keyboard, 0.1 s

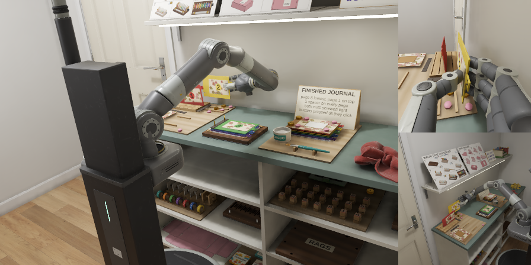R 105 472 1813, -64 21 74, 75 -1 66, 0, tips 0 -13 176, 30 10 178, 0 10 178, -30 9 177. Base. Camera 1435, -4 37 93, 99 11 0

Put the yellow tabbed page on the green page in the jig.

> d5 s18 k3 q1 j2
